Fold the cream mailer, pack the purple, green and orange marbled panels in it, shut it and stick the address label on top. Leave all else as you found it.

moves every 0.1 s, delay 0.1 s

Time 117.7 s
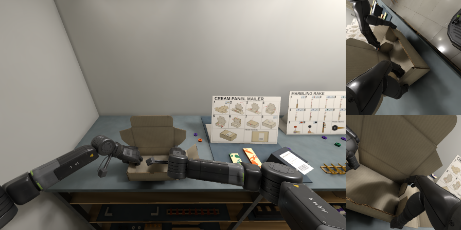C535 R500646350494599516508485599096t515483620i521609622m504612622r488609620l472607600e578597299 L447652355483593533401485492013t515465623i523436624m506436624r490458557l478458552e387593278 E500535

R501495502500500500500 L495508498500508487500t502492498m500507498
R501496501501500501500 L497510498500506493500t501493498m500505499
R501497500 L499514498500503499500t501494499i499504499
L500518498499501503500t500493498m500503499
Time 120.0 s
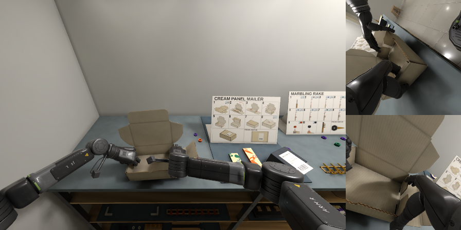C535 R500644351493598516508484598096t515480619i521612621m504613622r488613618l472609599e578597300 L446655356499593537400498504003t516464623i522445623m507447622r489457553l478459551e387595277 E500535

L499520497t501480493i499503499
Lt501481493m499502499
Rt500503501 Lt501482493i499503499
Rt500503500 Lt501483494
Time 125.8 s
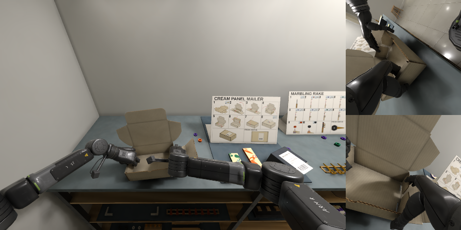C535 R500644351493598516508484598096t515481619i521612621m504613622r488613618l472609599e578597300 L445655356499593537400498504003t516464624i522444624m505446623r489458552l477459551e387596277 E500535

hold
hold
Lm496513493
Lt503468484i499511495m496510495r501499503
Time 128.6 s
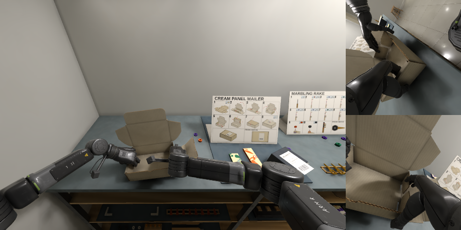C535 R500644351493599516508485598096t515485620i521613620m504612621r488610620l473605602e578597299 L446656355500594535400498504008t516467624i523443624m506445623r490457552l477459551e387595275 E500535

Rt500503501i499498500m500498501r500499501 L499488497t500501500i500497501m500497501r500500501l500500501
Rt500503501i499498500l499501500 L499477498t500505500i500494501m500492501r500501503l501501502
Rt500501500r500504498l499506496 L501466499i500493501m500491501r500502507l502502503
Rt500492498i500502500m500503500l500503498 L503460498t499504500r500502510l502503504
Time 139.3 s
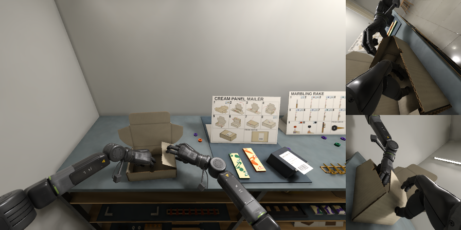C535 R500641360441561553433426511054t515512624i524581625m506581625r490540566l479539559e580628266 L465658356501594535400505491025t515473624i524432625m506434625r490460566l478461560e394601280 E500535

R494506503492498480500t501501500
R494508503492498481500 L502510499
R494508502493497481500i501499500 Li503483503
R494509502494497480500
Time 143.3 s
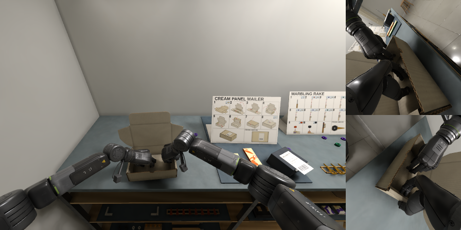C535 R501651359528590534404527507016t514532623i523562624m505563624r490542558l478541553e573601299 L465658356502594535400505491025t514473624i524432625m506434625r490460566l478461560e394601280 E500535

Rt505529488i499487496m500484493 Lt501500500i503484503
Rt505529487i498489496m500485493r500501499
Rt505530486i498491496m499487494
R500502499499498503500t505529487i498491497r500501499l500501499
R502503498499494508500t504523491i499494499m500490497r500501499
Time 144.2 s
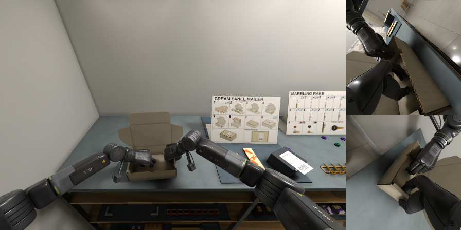C535 R502652359511593535401513497005t514536623i523556624m506556623r490543556l478542551e578603296 L465658356502594535400505491025t515474624i524433625m506434625r490460566l478461560e394601280 E500535

R503512498498493510500t503511497i500499500
R501515499499496505500t503510497m500497499
R500515499499498500500
R499517499499499497500t503510497
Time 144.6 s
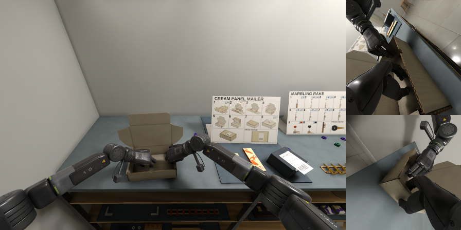C535 R502654359494594534401499486006t514536623i523557624m506556622r490543555l478542551e581606293 L465658356502594535400505491025t515474624i524433625m506434625r490460566l478461560e394601280 E500535

R500519499t502510497i500498499m500499500 Li503483502
hold
R501517499498500499500
Li504483502
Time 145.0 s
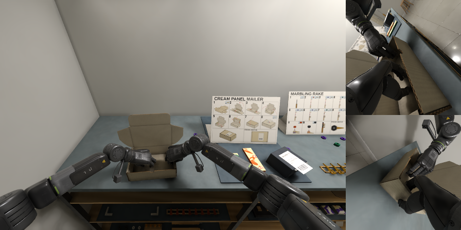C535 R501655360496593535401501486006t515535623i523556624m506555622r490543554l478542550e580606294 L465658356501594535401505491025t515473624i523433625m506434625r490460566l478461560e394601281 E500535

hold
Rt501509497r500500502
R501513499t500504499i500499500r500500501
R501508500t500499500i500501500m500501500
R501503501r500500501
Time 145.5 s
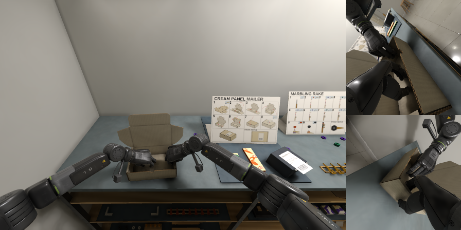C535 R501655360497593535401502486007t515534623i523556624m506555622r490543553l478542550e579606294 L465658357501594535401505491025t515473624i524433625m506434625r490460566l478461560e394601281 E500535

R501498502t500499500i500503500m500503500 L501511499
R501489502t500499500i500503500m500503500
R500479502t500496500i500505501m500506501
R500467501t500489500i500512501m500513502r500499503l500499501e507485508
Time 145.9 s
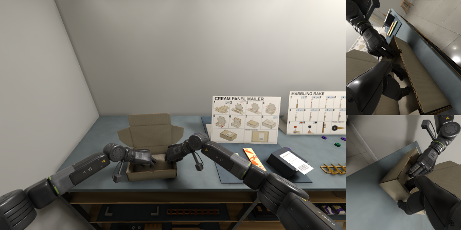C535 R501653359497594534401502486012t515531623i523559624m506558623r490543554l478542551e580605294 L465658356502594535401505491025t515473624i524433625m506434625r490460566l478461560e394601280 E500535

R501461500t500489501i501513501m500514502r500498508l501498505
R504461500498502502500i501510501l501499504
R506468500496506504500i500505501m500505501r500499504l501499506 Li503483502
R510479500493510507500i500503500r500500502
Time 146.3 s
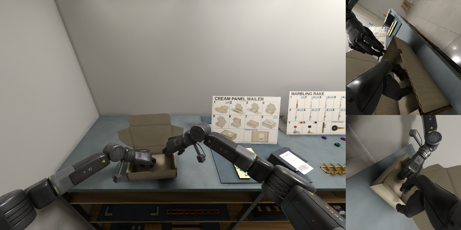C535 R502638359496594533401500487037t515520624i524572625m506573625r490541561l478540555e583599297 L465658356502594535401505491025t515473624i524433625m506434625r490460566l478461560e394601280 E500535

R513488501491513509500r500500502l500499504
R514494502490514511500i500501500r500500502l500500502
R514495502490515511500r500500502 Li502484502
R514495502490516511500r500500502
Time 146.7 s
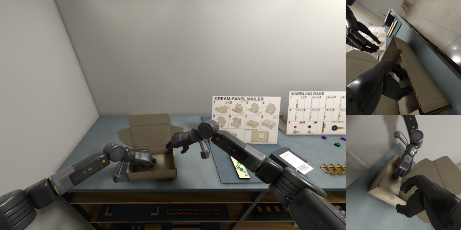C535 R506634359489597523401487505040t515520624i524574625m506574625r490541564l478539559e587599295 L465658356502594535401505491025t515473624i524433625m506434625r490460566l478461560e394601280 E500535

R515495501490516511500
R515495501490515511500 L501510499
R515495501490515511500
R514495501490515511500
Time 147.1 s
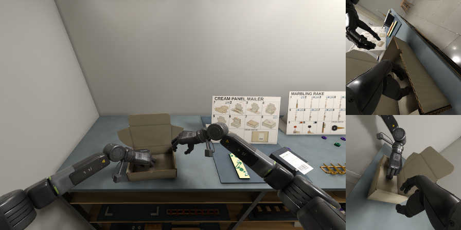C535 R511631358478597513407476528040t515520624i524574625m506574625r490541565l478539559e592601290 L465658356502594535400505491025t515473624i523433625m506434625r490460566l478461560e394601280 E500535

R514496501490515511500
R514495501491515511500 Li503484502
R515496501490515511500
R515496500490515511500
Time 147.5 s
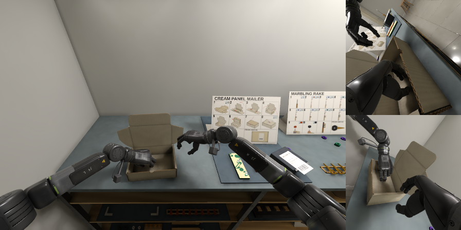C535 R515629358466594507420467550040t515520624i524574625m506574625r490541565l478539559e597604285 L465658356502594535400505491025t515473624i524433625m506434625r490460566l478461560e394601280 E500535

R514496501490515511500
R514496501490515511500
R513495501490515511500e506509484
R510494501492513509500e485529482 Li503484502
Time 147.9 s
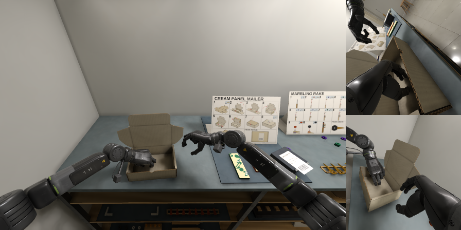C535 R520627358453588502437465569040t515520624i524574625m506574625r490541565l478539559e602606279 L465658356502594535400505491025t515473624i524433625m506434625r490460566l478461560e394601280 E500535

R508497502493510507500e463544481
R507500503494508506500e452545483
R507500505494508506500e450536487
R507499509493510508500e443530493
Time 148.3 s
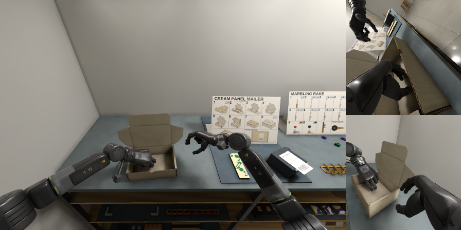C535 R523626358444583502451466580040t515520624i524574625m506574625r490541565l478539559e592619272 L465658356502594535400505491025t515473624i524433625m506434625r490460566l478461560e394601280 E500535

R507499515491512510500e435523500
R506499522489513512500e433512509
R503500529488512512500e438500517
R500500535488512513500e445489524
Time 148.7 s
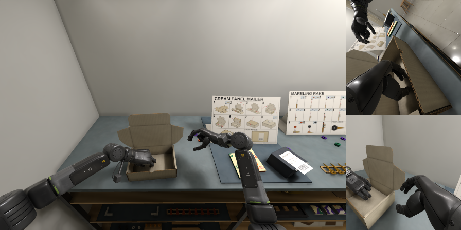C535 R526625365433574502470471591040t515520624i524574625m506574625r490541565l478539559e569628271 L465658356502594535400505491025t515473624i524433625m506434625r490460566l478461560e394601280 E500535

R498501538489511513500e453482527
R498500540489511513500e459477529
R498501540489511513500e464473530
R497500540489512513500e469469530
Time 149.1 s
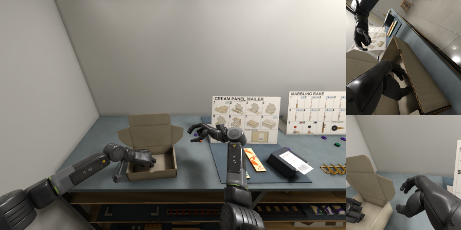C535 R525624379421561502489482598040t515520624i524574625m506574625r490541565l478539559e550622281 L465658356502594535401505491025t515473624i524433625m506434625r490460566l478461560e394601280 E500535

R496500538490511512500e475467528
R497499526493507508500e485476519
R498500512
hold
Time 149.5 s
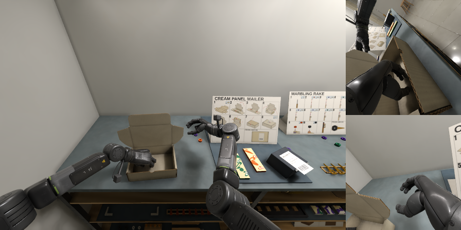C535 R524624391413549505502494600040t515520624i524574625m506574625r490541566l478539559e541611291 L465658356502594535401505491025t515473624i524433625m506434625r490460566l478461560e394601280 E500535

hold
hold
hold
hold
R502499500
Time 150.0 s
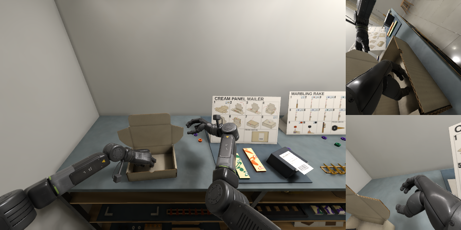C535 R523624391413550505502493600040t515520624i524574625m506574625r490541566l478539559e540610292 L465658356502594535400505491025t515473624i524433625m506434625r490460566l478461560e394601280 E500535

hold
Li503485502
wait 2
R493499501507496501500t500498500i500502500m500503500e504503498
R484497502514493501500e510505498 Li502485502
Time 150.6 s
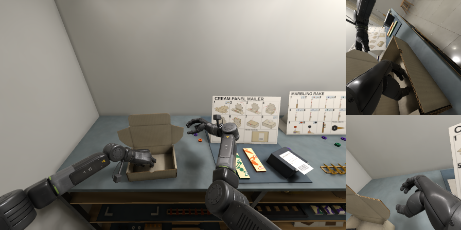C535 R523624391413550505502493600040t515520624i524574625m506574625r490541566l478539559e540611292 L465658356502594535401505491025t515473624i524433625m506434625r490460566l478461560e394601280 E500535

R479497502518490502500m500502500e514505498
R480497501517490502500e515503500
R484499498515491502500e512504499
R488498494512494502500e508507495
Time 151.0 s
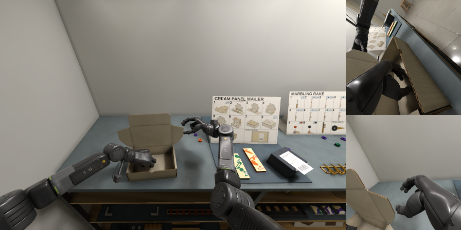C535 R516623391412547505491473596044t514518624i524576625m506577625r490541566l478539559e545612291 L465658356502594535400505491025t515473624i524433625m506434625r490460566l478461560e394601280 E500535

R493498486507497501500e505514487
R497498480t501499500e504519481
R497498477e504521478 L501510499500500502500
R494497478500499501500e504520479
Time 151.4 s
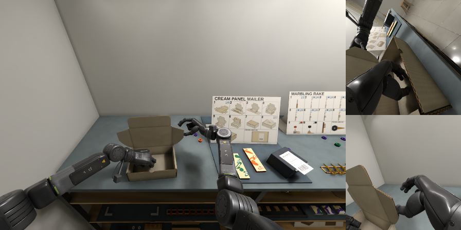C535 R512622386411546506486462592043t514518624i524576625m506577625r490541566l478539559e547617287 L465658356502594535400505492025t515473624i524433625m506434625r490460566l478461560e394601280 E500535

R489495480e504517481 Li503485502
R485494484e504513484 L501510499
R481494488t503498500e504509487
R479495491t504497500e504507491
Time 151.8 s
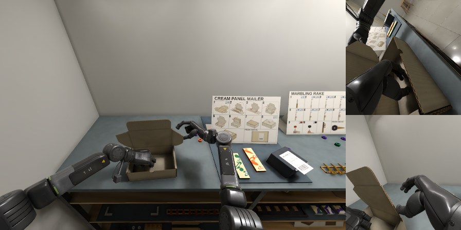C535 R508620379411546505486462591042t513519624i524576625m506577625r490541566l478539559e549623280 L465658356502594535400505492025t515473624i524433625m506434625r490460566l478461560e394601280 E500535

R476497493e503505494
R474498496t506494501e502502496
R471498497t507495501e502501498
R473499498t508495501e502500500 Li502484502
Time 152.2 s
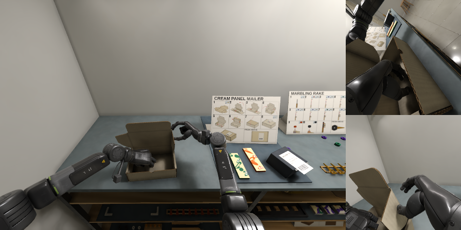C535 R500619376411546505485462591043t511519623i524576625m506577625r490541566l478539559e551625277 L465658356502594535400505492025t515473624i524434625m506434625r490460566l478461560e393601279 E500535

R483500500t505498501e501500500 Li502484502
Rt503500501
hold
Rt501503500
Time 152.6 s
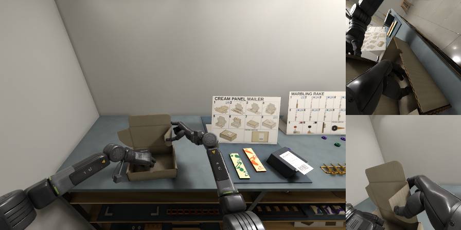C535 R493619375411546505485462591048t518513625i524576625m506577625r490541566l478539559e552625277 L465658356502594535400505492025t515473624i524433625m506434625r490460566l478461560e394601280 E500535

Rt500503500 Li503485502
Rt498500499i500495500m500495500
R500501502t497500499e504500501
R499501503i500495500m500495500e506499502
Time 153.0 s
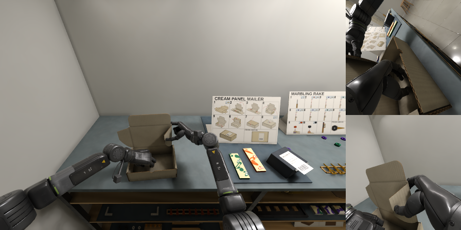C535 R493619375411545505485462591046t518515625i524575625m506575625r490541566l478539559e552625277 L465658356502594535400505492025t515473624i524433625m506434625r490460566l478461560e394601280 E500535

R499502503i500501500m500495500e507499502
R499501503m500495500e503499502
R499502503m500495500e501499501
R499501503m500495500
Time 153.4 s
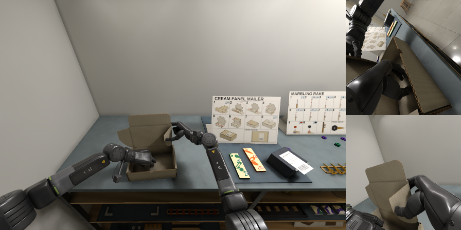C535 R492619376411545505485462591042t516514624i524574626m506568625r490541566l478539559e554625278 L465658356502594535400505492025t515473624i524433625m506434625r490460566l478461560e394601280 E500535

R499501503m500495500
R499501503m500495500 Li503486503
R499502503m500494500
R499502503t499507500i500497500m500498499
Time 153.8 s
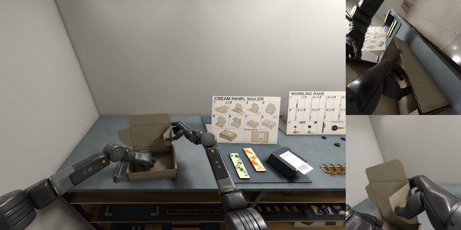C535 R492619377411545505485462591040t516513624i524574626m506563626r490541566l478539559e554624279 L465658356502594535400505492025t515473624i524433625m506434625r490460566l478461560e394601280 E500535

R499502503t500510499i500496499m500498498r500500499l501500499 Li503485502
R499502503t500511499i500495499r500500498l501500498
R499501503i500496499m500496499r500500497e503499502
R499501503t499507500i499497500m500495499l500500498e506498503
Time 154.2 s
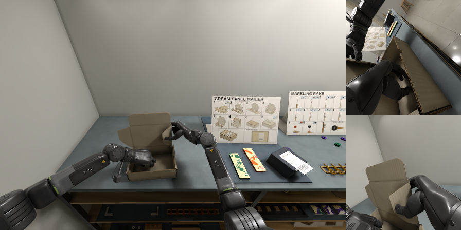C535 R491620378411545505485462591032t516519624i524570625m506561625r490541565l479539559e553624280 L465658356502593535400505492025t515473624i524434626m506434625r490460566l478461560e394601280 E500535

R500501504t499507500i499497500m499494499r500500498l500500498e507498503 Li503485501
R500501503t500508499i500496500m499494498e504498502
R499501503t500510498i500495499m500493498r500501498l500501498e501498502
Rt500511498i500495499m500493498
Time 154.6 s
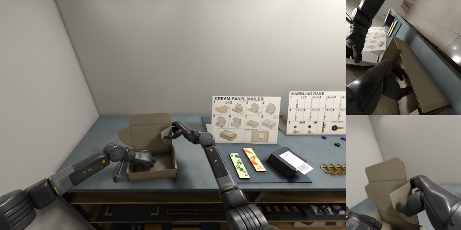C535 R490620378411545505486462591023t516524624i523566625m506557624r490541562l479540556e555623281 L465658356502594535400505492025t515473624i524433625m506434625r490460566l478461560e394601280 E500535

R500501502t500511498i499495499m500493498r500501498
Rt500510497i500495499m499493498l500500499
Rt500510497i500495499m499493498
Rt500509498i500495500m500493498r500500499l500500499
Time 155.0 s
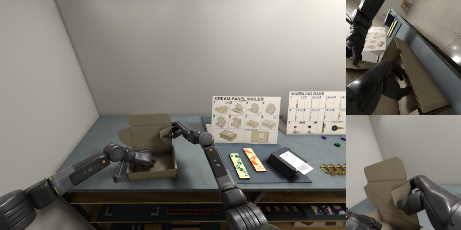C535 R490621379411545505486462591010t516532623i523560623m506552623r490542560l478541555e555623281 L465658356502594535400505492025t515473624i524433625m506434625r490460566l478461560e394601280 E500535

Rt500509498i499495499m500492497 Li502486502
Rt500512497i499494499m500491497r499501499l500501499
Rt500514496i499493498m499490496r499501498
Rt500516495i499493498m498489495l500500499
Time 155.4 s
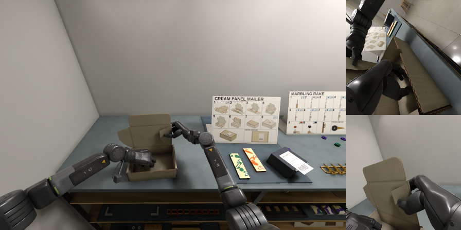C535 R490621379411545505486462591005t516534623i523557624m507550624r490542559l478541553e555623281 L465658356502594535400505492025t515473624i524433625m506434625r490460566l478461560e394601280 E500535

R501501500t500519494i499492498m497488495
Rt500520493i499491497m497487494l501500499
Rt500522492r500501499
hold
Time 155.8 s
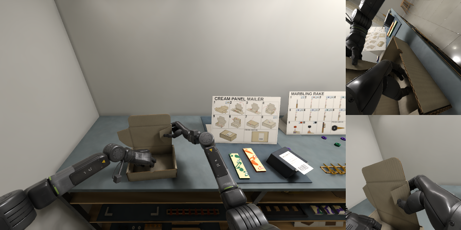C535 R490621379411545505486462591004t517533623i523555624m508549625r490542557l478541552e555623281 L465658356502594535400505492025t515473624i524433625m506434625r490460566l478461560e394601280 E500535

Rt499517494i499494497m498490494r500500499l500500499
R500501502t500506498i499498499m500497498l499500500 Li503486503
Rt500499500i500501500m501500500r500499501l500500501
R501500503t500498500i500501500m502501500r500500501
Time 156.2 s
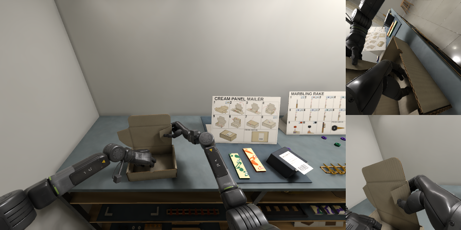C535 R490621379411545505486462591004t517533623i523556624m505549625r490543556l478541552e555623281 L465658356502594535400505492025t515473624i524433625m506434625r490460566l478461560e394601280 E500535

R502500503t499498500i500502500m501502500l501500500
R510500504t499498500i500502500m501503500
R519500505t499495500i500506500m501507499r500499501l500499501
R526500506t498489500i500512501m500520500r500500502l500499504 Li503485501
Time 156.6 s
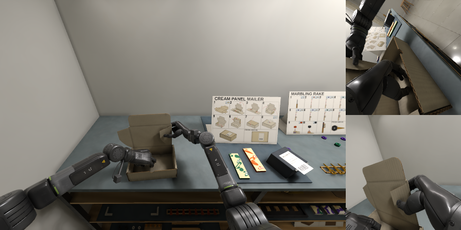C535 R491621379411545504485462591010t518530624i523558624m508552626r490542557l478541552e555622282 L465658356502593535401505492025t515473624i524433626m506434625r490460566l478461560e394601280 E500535

R528500505t497482500i501519501m500524500r500497504
R529500500499499497500t497477499i501519501m499522500r500499506l500500503
R530500495499497494500t499480499i500518500m498518499 L501507499
R531500486499495490500t500492500i499510500m498511500r500501503l501500502 L499496498499497502500
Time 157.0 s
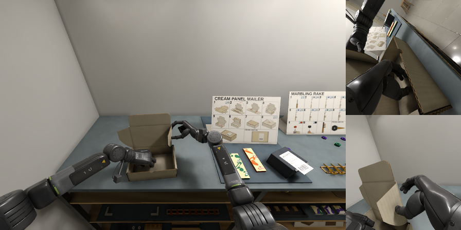C535 R501621380412546504485463592050t515511624i524577626m508576625r490540562l478540556e561622282 L465658356502594535400505492025t515473624i524433625m506434625r490460566l478461560e394601280 E500535

R533500479499493487500t501501501i499504500r500500502e528500495 L498481499499495502500i502486502
R535499473499491483500t500505501e514503493 L498465499i501492501
R534498470499491482500l500499501e500504494 L498453499501497501500i498508499
R532496469498493481500e489506494 L496453496499498500500i498513499
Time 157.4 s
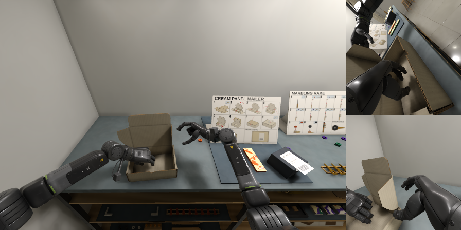C535 R514622372421561497471468590067t515504624i523587626m506586625r490541565l479540558e570622279 L464652355499594534401504487032t515473624i526419627m506434625r490460566l478461560e392598279 E500535

R531496470499496480500t500501500e488506494 L494456494497497498500
R529495472500499481500l501500501e485507494 L488463490495496496500i499506499
R527493473501502480500e485507494 L482469485492493494500
R525490473501504480500e483506494 L476475480490491492500
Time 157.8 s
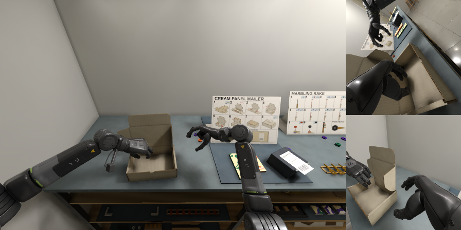C535 R527621361439579492459478589065t515506624i523587626m506586625r490540566l478539559e566625276 L462636353500595531402505483026t515474624i524432626m506434625r490460566l478461560e387591278 E500535

R523488474502507481500e485505494 L472479477488489491500
R522488475503508481500e487505493 L469481476488488490500
R522489475503508481500e492505493 L469483475489488490500
R523488475503508480500e497504494 L468484474491486492500
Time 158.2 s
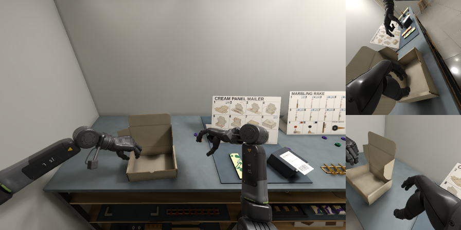C535 R537618352461592499463485592065t515506624i523587626m506586625r490540566l479539559e560628273 L451627345508598518406513468025t515473624i524433625m506434625r490460566l478461560e378586269 E500535

R523488475503509480500e502503494 L467485473493485494500
R522489475503509480500e505503494 L466486472496483495500
R521489477503508482500e508503494 L465488471498482496500
R514493485502505488500 L465489470500481498500
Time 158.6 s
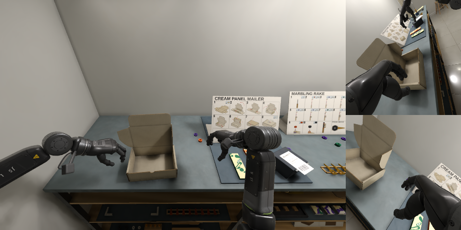C535 R547614343487599506471490595065t515506624i523587626m506586625r490540566l479539559e561629270 L438621334515598511416518448025t515473624i524433625m506434625r490460566l478461560e368576254 E500535

L467490472501482499500
R502500499 L479493481501488499500
L492497493500495499500
hold
